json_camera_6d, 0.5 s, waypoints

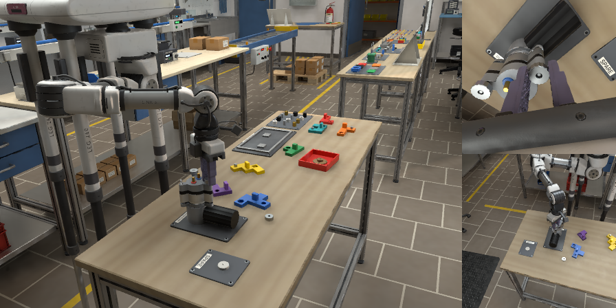R -61 68 1098, 3 93 38, 52 31 -80, 24. Base. Camera 628, -4 -92 -39
{"arm": {"position": [-0.061, 0.068, 1.098], "rotation": [0.857, -0.215, 0.469, 0.515, 0.310, -0.799], "gripper": 0.024}, "base": [0.000, 0.000, 0.000]}

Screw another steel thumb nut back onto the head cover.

{"arm": {"position": [-0.061, 0.068, 1.098], "rotation": [0.879, -0.201, 0.433, 0.477, 0.319, -0.819], "gripper": 0.039}, "base": [0.000, 0.000, 0.000]}
